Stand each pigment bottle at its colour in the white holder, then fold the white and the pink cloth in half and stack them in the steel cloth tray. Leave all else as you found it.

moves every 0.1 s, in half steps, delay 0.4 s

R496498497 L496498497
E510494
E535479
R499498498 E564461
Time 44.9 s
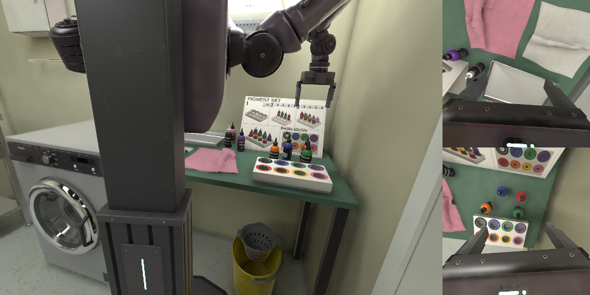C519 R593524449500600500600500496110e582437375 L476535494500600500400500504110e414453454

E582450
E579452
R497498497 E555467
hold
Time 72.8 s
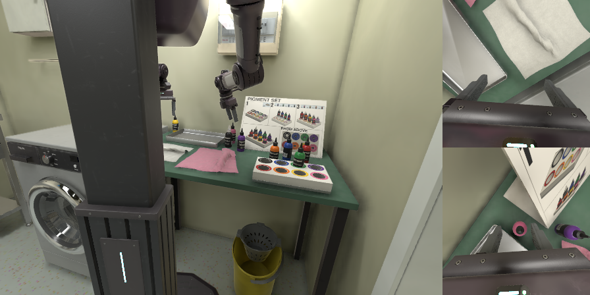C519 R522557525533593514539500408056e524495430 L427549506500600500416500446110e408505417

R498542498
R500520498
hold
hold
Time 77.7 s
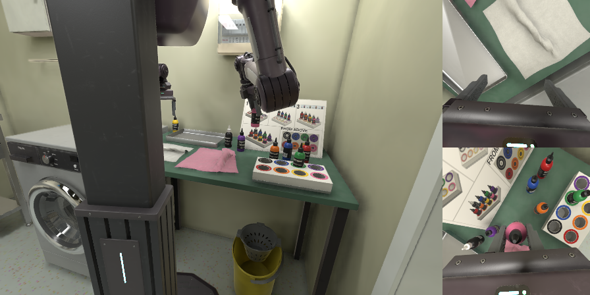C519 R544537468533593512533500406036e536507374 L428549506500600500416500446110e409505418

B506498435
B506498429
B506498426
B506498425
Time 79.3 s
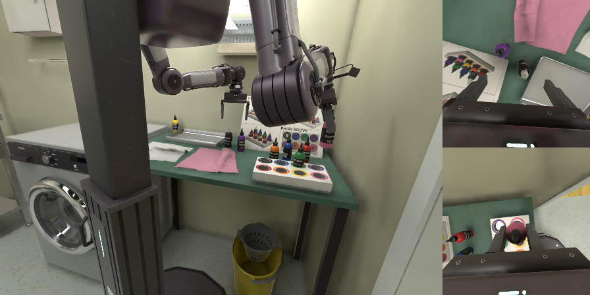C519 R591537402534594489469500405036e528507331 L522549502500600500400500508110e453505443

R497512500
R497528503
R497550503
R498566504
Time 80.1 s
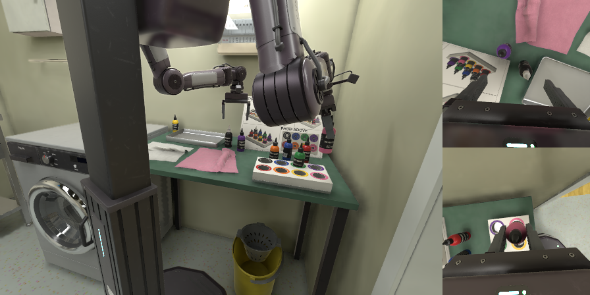C519 R591545402534593489469500405036e529506329 L522549502500600500400500508110e453505443

R497516503
hold
hold
hold
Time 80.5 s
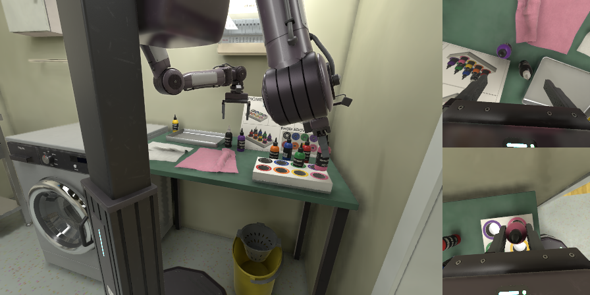C519 R591559403534593489469500405036e532505328 L522549502500600500400500508110e453505443

R496508498
R495520497
R496526495
R497530497
R497532500
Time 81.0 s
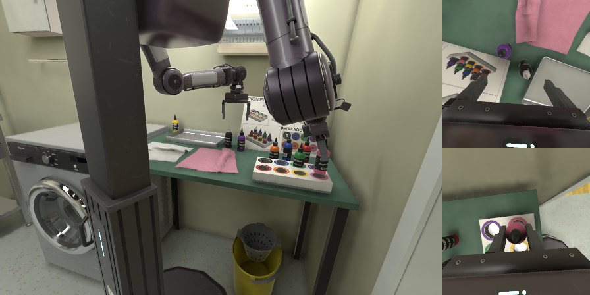C519 R591561404534594489469500405036e532504328 L522549502500600500400500508110e453505443

R497530500500500500513
R497516500
R497504500
hold
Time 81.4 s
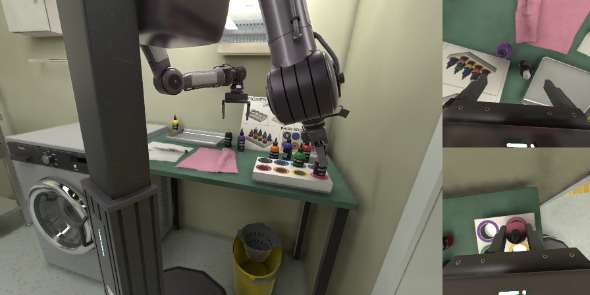C519 R591568403534594489469500405036e534504328 L522549502500600500400500508110e453505443

R497498500
hold
hold
hold
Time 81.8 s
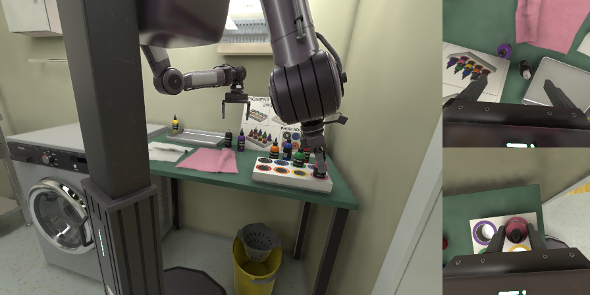C519 R591571403534594489469500405049e534504328 L522549502500600500400500508110e453505443

hold
R497486500502500506500
R496470501506500513500
R496452501508500522500
R496440501509500529500
R494436502509500532500
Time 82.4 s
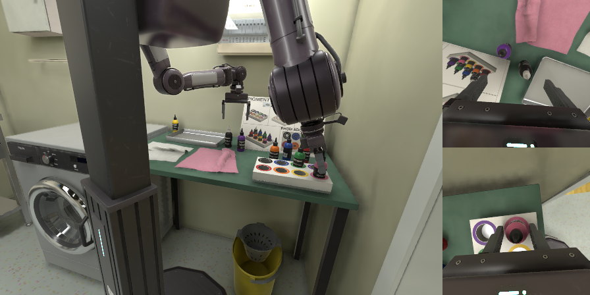C519 R591570403532594490469500405049e532505329 L522549502500600500400500508110e453505443

R490440506507500530507
R484454518506500523500
R479472531503500513500
R467488551501500504500
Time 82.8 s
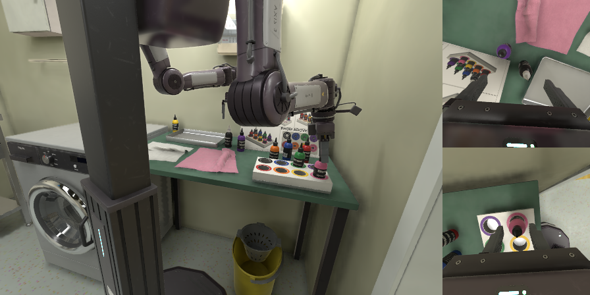C519 R590558403512599497469501405049e516511346 L521549502500600500400500508110e453505443

R457498573
R450502586
R447502592
R444502592
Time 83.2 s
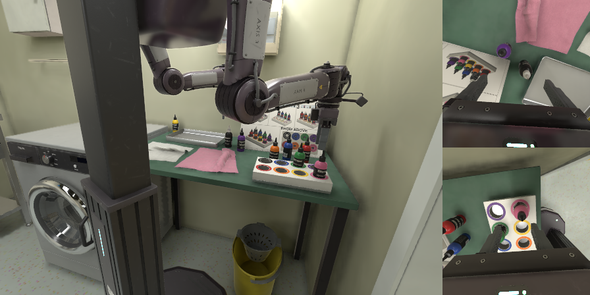C519 R585552411500600500469500405056e514511357 L522549502500600500400500508110e453505443

R444502592
R447502589
R450500584
R460500567
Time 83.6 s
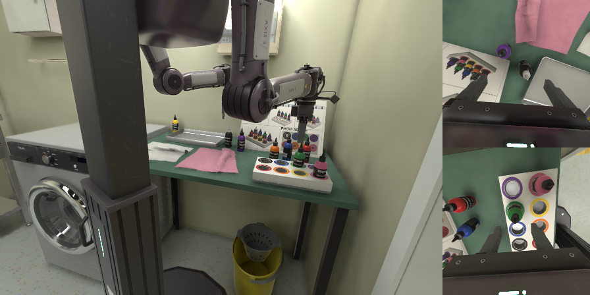C519 R574552431501600499469500405056e518511360 L522549502500600500400500508110e453505443

R472500544
R485498520
R495498504
hold
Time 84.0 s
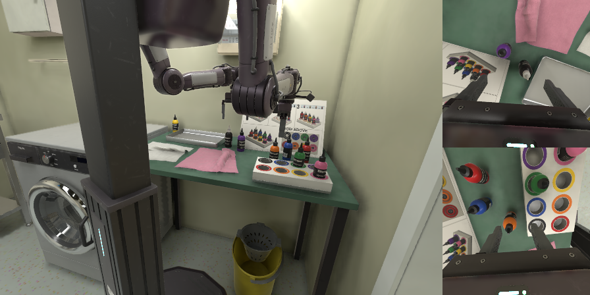C519 R564553449501600499469500405056e523509368 L521549502500600500400500508110e453505443

hold
hold
hold
hold
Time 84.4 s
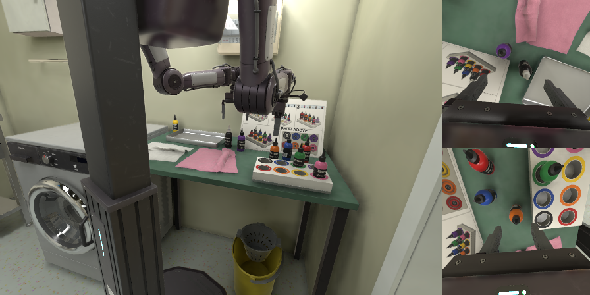C519 R562553452501600500469500405056e523509370 L521549502500600500400500508110e453505443

R500500500
hold
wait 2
R500512497
R502528496501500502500
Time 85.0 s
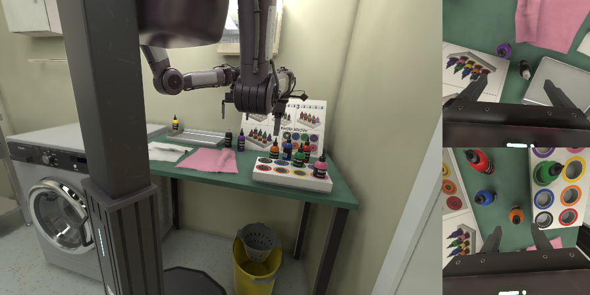C519 R562553452501600500469500405056e523509370 L521549502500600500400500508110e453505443

R500548494
R499562496
R500562497
R499554498
R499542498
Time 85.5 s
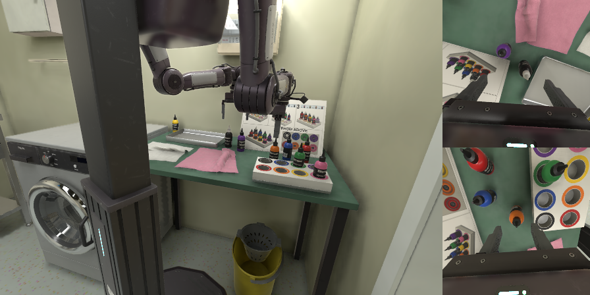C519 R563558452500600500469500405056e523509370 L521549502500600500400500508110e453505443

R499528498
R499514498
hold
hold
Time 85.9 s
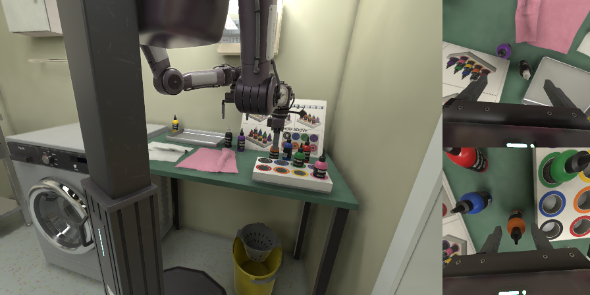C519 R563571451500600500469500405056e524509369 L521549502500600500400500508110e453505443

R499498498500500500477
hold
hold
hold
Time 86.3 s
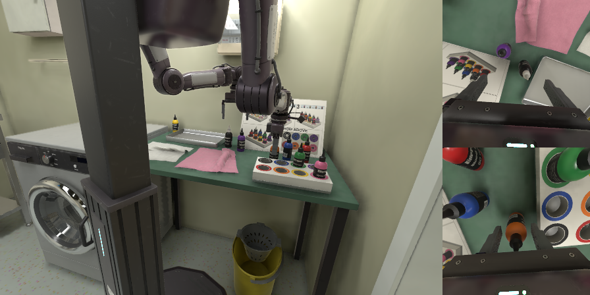C519 R563574451500600500469500405056e524509369 L521549502500600500400500508110e453505443

hold
hold
hold
R499498498500500500495
hold
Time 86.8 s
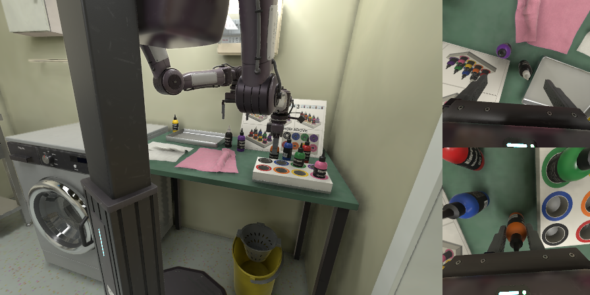C519 R563574451500600500469500405036e524509370 L521549502500600500400500508110e453505443

hold
R499480498
R499460498
R497446497
R498442494
R497456484
R497474471
R496490446
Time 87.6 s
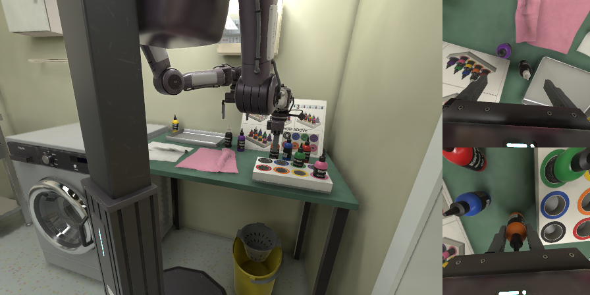C519 R563569451500600500469500405036e523509369 L521549502500600500400500508110e453505443

R494496421
R491500406e457508439
R490498398
R490500398
